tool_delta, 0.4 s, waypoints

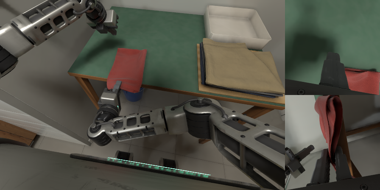R -96 421 306, 14 18 97, -4 98 -17, 11. L -133 346 556, 22 83 51, 97 -14 -20, 0. Base. Head 9 58. Camera 1213, 0 85 53, 100 0 0

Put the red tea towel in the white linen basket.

R499501499500500500500 L500500500500500500503 B500500500
